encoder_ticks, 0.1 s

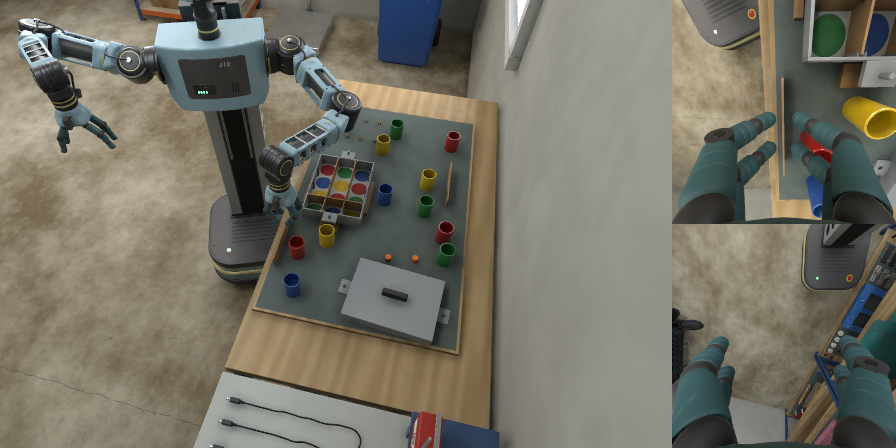R joints 48 112 -27 132 -64 97 120, 296 -371 232, 0 0 -100, 0 100 0, 112, tips 19 -66 131, 19 66 131, -19 66 131, -19 -66 131. L joints 77 35 -72 85 -102 99 116, 533 167 101, 0 0 -100, 36 93 0, 16, tips 19 16 131, 19 -16 131, -19 -16 131, -19 16 131. Torso joints 687. Base. Camera 1359 204 1135, -60 8 -80, 13 99 1
2600,3317,1737,3544,1320,3153,3408,112,19,-66,131,19,66,131,-19,66,131,-19,-66,131,2923,2443,1229,3012,888,3177,3369,16,19,16,131,19,-16,131,-19,-16,131,-19,16,131,687,0,0,2048

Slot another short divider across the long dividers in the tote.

2600,3317,1737,3544,1321,3153,3408,112,19,-66,131,19,66,131,-19,66,131,-19,-66,131,2925,2436,1229,3004,888,3178,3379,17,19,16,131,19,-17,131,-19,-16,131,-19,16,131,687,0,0,2048
